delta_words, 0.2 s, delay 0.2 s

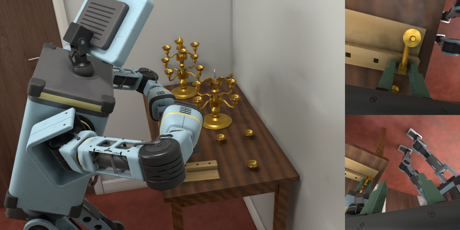R -73 802 1088, -27 95 16, -61 -4 -79, 60. L -76 1010 1351, 0 100 -4, -100 0 -5, 26. Base. Camera 1055, -4 50 87, 100 8 0

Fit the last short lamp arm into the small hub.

L up 1 close 23 B500500500
